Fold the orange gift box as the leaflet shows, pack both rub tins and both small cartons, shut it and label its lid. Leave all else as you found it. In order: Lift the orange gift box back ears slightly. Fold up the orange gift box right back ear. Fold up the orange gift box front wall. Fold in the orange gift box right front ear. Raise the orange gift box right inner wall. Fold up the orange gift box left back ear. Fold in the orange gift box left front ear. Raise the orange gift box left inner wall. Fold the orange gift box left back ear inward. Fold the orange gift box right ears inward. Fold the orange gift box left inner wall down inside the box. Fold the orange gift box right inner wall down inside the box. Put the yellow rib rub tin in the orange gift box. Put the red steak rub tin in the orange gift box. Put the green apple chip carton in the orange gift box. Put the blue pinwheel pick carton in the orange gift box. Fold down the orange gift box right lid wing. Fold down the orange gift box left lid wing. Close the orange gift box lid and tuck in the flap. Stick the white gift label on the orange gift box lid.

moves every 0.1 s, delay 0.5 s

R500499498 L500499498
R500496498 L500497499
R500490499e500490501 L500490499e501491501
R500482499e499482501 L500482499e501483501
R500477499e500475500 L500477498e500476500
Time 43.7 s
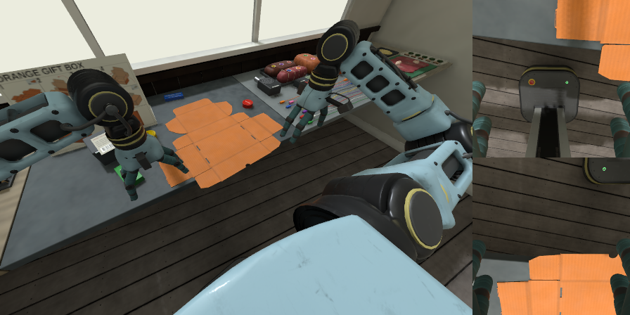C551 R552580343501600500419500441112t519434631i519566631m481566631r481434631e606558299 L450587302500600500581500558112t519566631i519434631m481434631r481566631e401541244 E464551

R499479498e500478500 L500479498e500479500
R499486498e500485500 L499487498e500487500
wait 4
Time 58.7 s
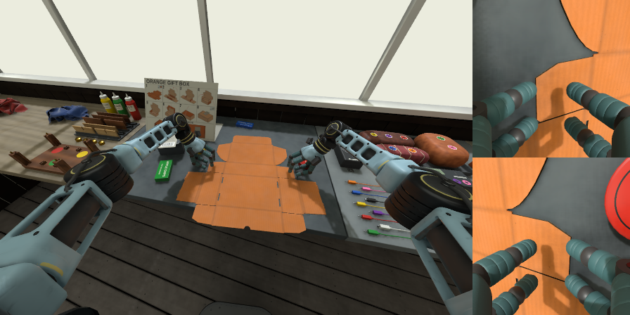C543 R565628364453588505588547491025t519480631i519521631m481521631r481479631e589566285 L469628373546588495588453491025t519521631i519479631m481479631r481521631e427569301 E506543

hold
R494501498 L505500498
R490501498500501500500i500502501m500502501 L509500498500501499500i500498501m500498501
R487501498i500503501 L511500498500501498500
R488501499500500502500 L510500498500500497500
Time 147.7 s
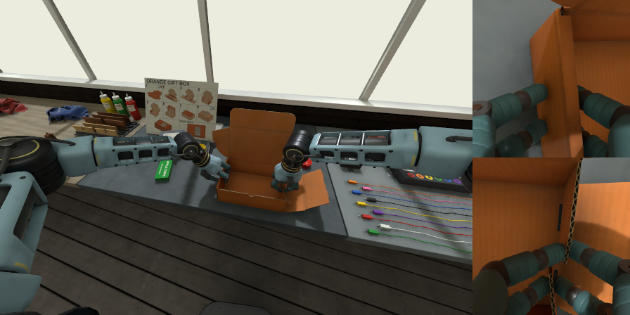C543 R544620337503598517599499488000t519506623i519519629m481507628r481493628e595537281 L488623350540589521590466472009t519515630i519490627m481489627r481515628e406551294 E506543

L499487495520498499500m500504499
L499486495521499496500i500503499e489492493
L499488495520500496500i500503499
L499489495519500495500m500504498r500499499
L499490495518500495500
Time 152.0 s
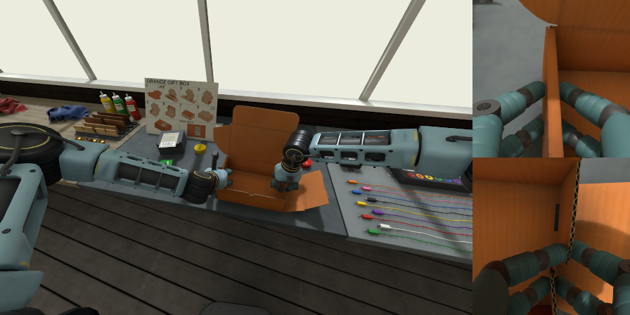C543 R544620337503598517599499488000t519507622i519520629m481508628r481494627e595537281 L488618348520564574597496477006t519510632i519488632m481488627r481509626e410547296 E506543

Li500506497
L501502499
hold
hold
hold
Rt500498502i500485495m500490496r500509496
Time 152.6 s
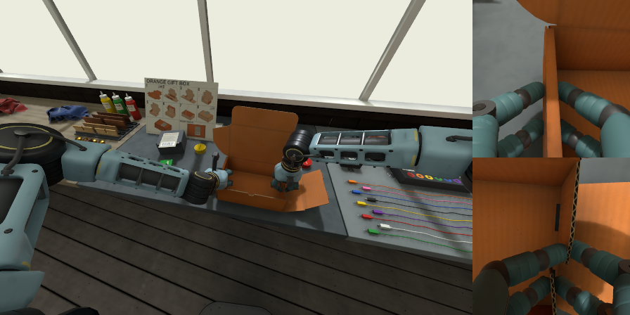C543 R544620337503598517599499488000t519507622i519520629m481508628r481494627e595537281 L488619349520564574597497477006t519509632i519487630m481488627r481509626e411547297 E506543

R500499499t500500501i500495499m500497499r500503499
R500498499500500500500t500500499i500501500m500501500r500499500
R500495498t500499498i500504500m500503500r500497500
R500480495t500497499i500506500m500505500r500495500
R502464492501500500500t500479505i500518501m500518501r500482502
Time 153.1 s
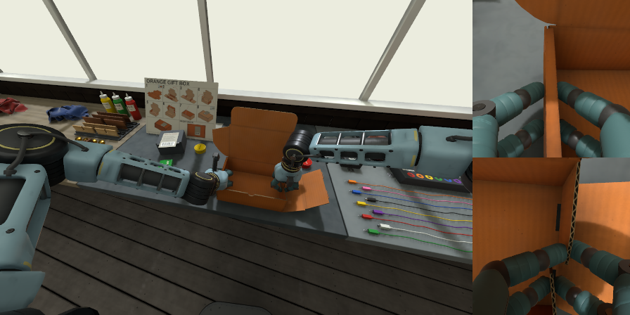C543 R544620337503598517599499488000t519507622i519520629m481508628r481494627e595537281 L488619348520564574597497477006t519509632i519488630m481488627r481509626e411547297 E506543

R515456491505502500500t500472508i500515502m500517502
R531458491509503501500t500476506i500508501r500486502
R548465493513505502500t500486503i500498500
R559472494514505503500i500494500r500496501e546498450 L501499499
R565479494512504505500t500497501i500494500
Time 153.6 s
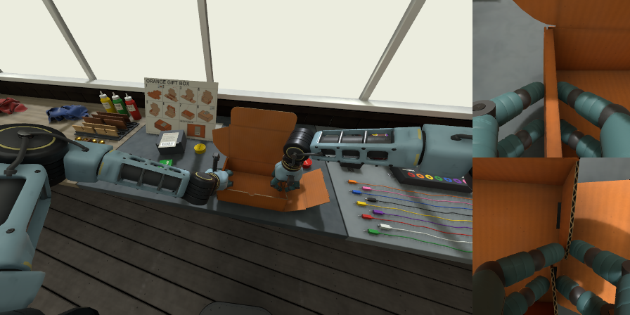C543 R544617336503598517599499488006t519502623i519524629m481513629r481489628e595536280 L488619348520565574597497477006t519509632i519488630m481488627r481509626e411547297 E506543

R566486493508502508500
R566494491503499512500e541536444
R564501490500497514500r500499500
R556512491500495516500
R545521493501495516500
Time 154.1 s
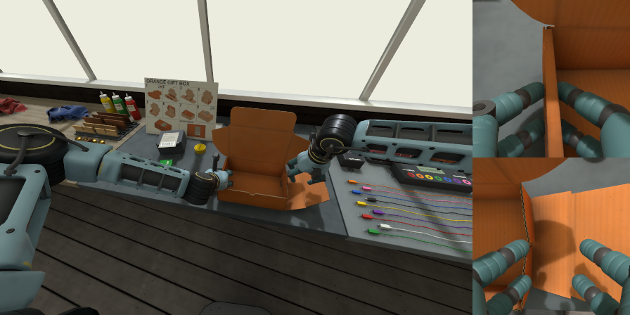C543 R562600334501594533598505483042t519473631i519531631m481528631r481473631e613531262 L488619348520564574597497477006t519509632i519488630m481489627r481510626e411547297 E506543

R530529495502495516500
R519532497503495515500
R505533499503495514500
R494531502503496513500
R483527503503497511500
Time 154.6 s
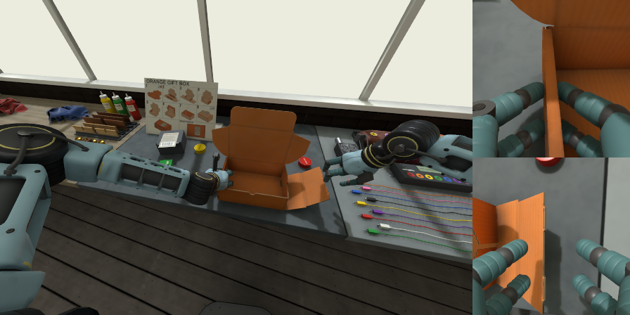C543 R584601331483592535597522487041t519472631i519529631m481528631r481472631e624543244 L488619349520564574597497477006t519509632i519488630m481489627r481510626e410547297 E506543

R477520505503497510500
R472507505502497508500
R470494506502498507500
R468481506501499505500e496493513
R467473506501499504500e496489512
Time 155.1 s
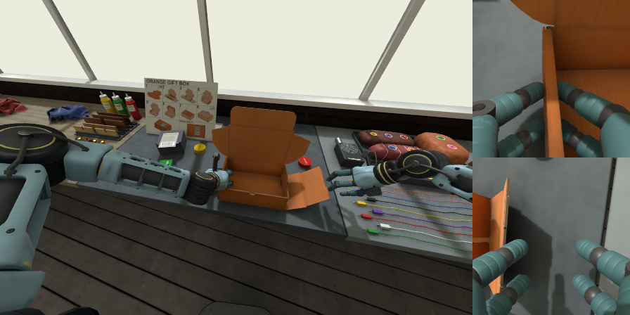C543 R589614331462585536590542494041t519472631i519529631m481528631r481472631e627551238 L488619349520564574597497477006t519509632i519488630m481489627r481510626e410547297 E506543

R464471506501499504500
R462474507501498505500
R459481507501498506500
R458487508502497507500
R459494508502497508500
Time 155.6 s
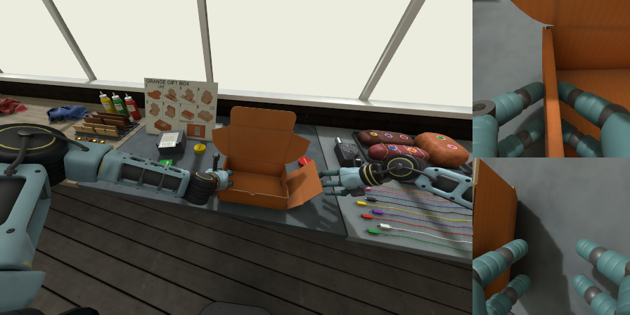C543 R576613334452580537585552498041t519472631i519529631m481528631r481472631e626550243 L488619349520564574597497477006t519509632i519488630m481489627r481510626e411547297 E506543

R462500507502497509500
R467506506502497509500
R471510505502498508500r500499501
R475513504501499504500r500498501e491501518 Li500502501
R478513503500501499500 Li500504501
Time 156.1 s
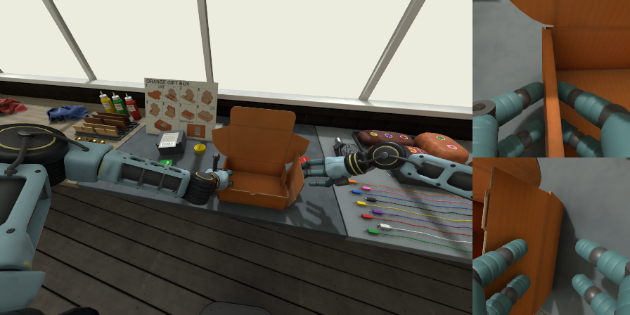C543 R560605337445575537581559502041t519472631i519529631m481528631r481472631e623547250 L488619349520565574597497477006t519509632i519488630m481489627r481510626e411547297 E506543

R481512502499503491500r500495501 Li500506501
R485510501498505486500r500494501e484479521
R490507500498504487500r500495501e486484518 Li500508499
Li500510497
hold
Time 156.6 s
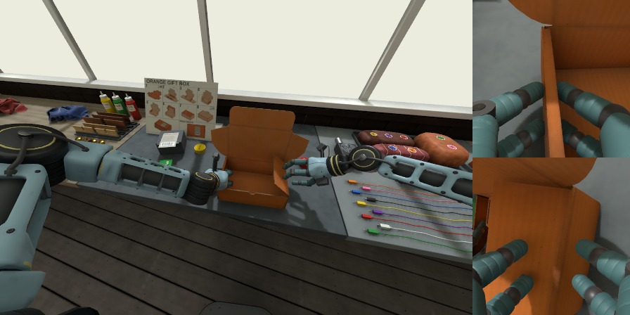C543 R549609340438569536576565505041t519472631i519529631m481528631r481475630e620548257 L488619349519564574597497477006t519509632i519487631m481488627r481509626e410547297 E506543

hold
R500501499500501499500r500500501
Rr500501500
hold
Rm500498501r500502500
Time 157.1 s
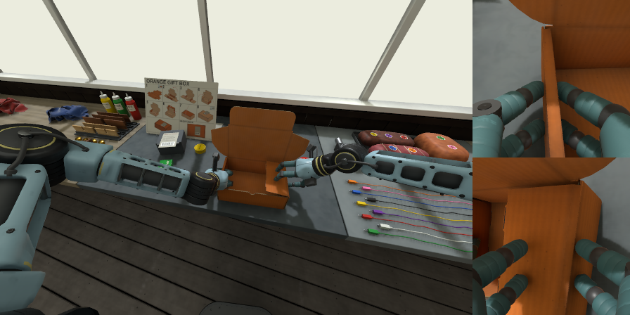C543 R545612341448577537583555501041t519472631i519529631m481530631r481469631e616543262 L488619349519564574597497477005t519509632i519488633m481489627r481510626e411547297 E506543

R500505500499500495500t500505500i500495500m500500501r500506500
R500512501498501488500e489496514
R500518502497502480500t500505500i500501500e482495522
R501522502496505477500t500505500i500502500m500500499r500502499e478494525
R501522502496507475500t500505500e473492528
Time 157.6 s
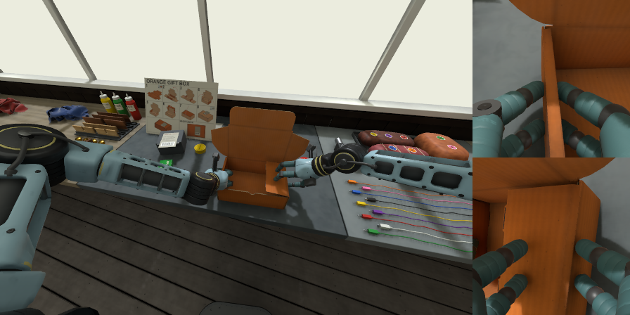C543 R545612341449578537584555500041t519472631i519529631m481530631r481469632e616543262 L488619349519564574597497477005t519509632i519488633m481489627r481510626e411547297 E506543

R501520502497508475500t500505500
R500515501497508475500t500501500i500499500m500499500
R500512501497508476500t500506498i500491498m500490498r500510498e467497527
R500508501497507480500e472501522
R501505500t500506498i500492498
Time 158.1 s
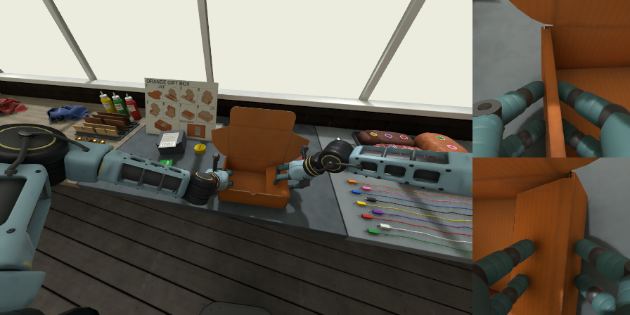C543 R546618341470589534594534494033t519480631i519529631m481530631r481470631e610541270 L488619349519564574597497477005t519509632i519488633m481489627r481510627e411547297 E506543

R503501500t500505499i500494499m500494499r500506499
Rt500506499i500494499m500494499r500506499
R504498499t500506499i500493499m500493499r500506499
Rt500508498i500492499m500492499r500507499
R503499498t500509497i500491498m500491498r500508498
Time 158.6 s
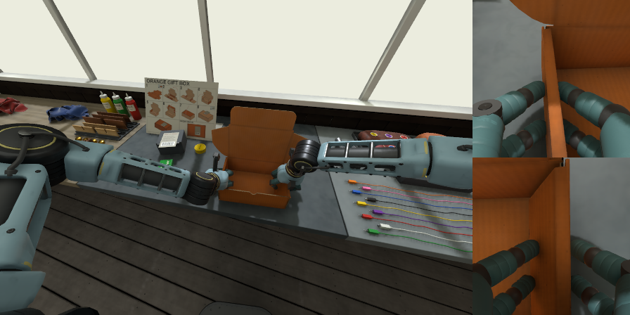C543 R546623342499595532599506485022t519484630i519522629m481523629r481478630e600538278 L488619348520564574597497477005t519510632i519488633m481490626r481511627e411547297 E506543

R503499498t500510496i500490497m500490497r500509497
Rt500511496i500489496m500489496r500510496
Ri500488496m500488496r500512496
R502500499t500512495i500487495m500487495r500513495
hold
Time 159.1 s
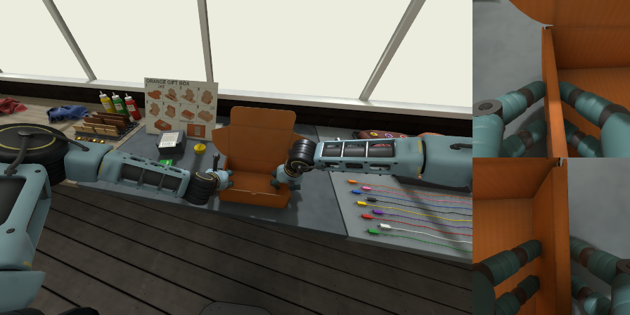C543 R547623342502595532599503484016t519486630i519518630m481519630r481482629e598538279 L488619348520564574597497477005t519510632i519489633m481490626r481511627e411547297 E506543

Rt500514494i500485494m500485494r500515494
Ri500484493m500484494r500516493
Rt500515494i500482493m500483493r500517493
Rt500516493i500481492m500482492r500518492
Rt500517493i500480491m500481492r500519492
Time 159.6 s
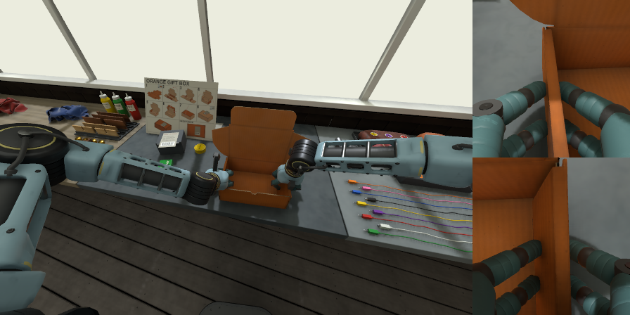C543 R547623342502595532599503484015t519486630i519517630m481518629r481483629e598538279 L488619348520564574597497477005t519511632i519489633m481491626r481512627e411547297 E506543

R502499499500500501500t500517492m500480491r500520491
R504500498501498507500t500518492i500478490m500479491r500521491
R507500498502495513500i500477489m500477490r500521490
R508500498502494519500t500518491i500477488m500478489r500520490
R507500498503493521500
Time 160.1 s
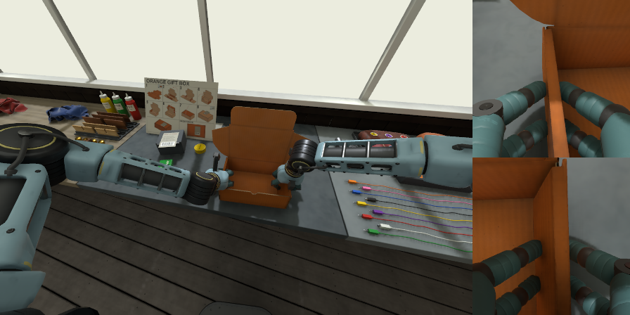C543 R547623342502595532599503484014t519487630i519517629m481518629r481484629e599539279 L488619348520564574597497477005t519511632i519489633m481491626r481512627e411547297 E506543

R505499498503494520500t500519491i500479489m500479490r500518491
R504499499504494519500t500520490i500478489m500479490r500520490
R503499499503495518500t500521489r500521488
R503499499503495517500t500523487i500478488m500478489r500524486
R503499499503496516500
